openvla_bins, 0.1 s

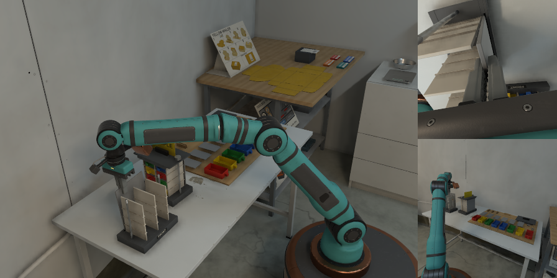R -310 182 1438, 9 87 49, -84 -20 50, 5. Base. Camera 1045, -2 -88 -48

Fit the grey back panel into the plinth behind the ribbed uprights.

128 129 129 128 128 128 1 128 128 128
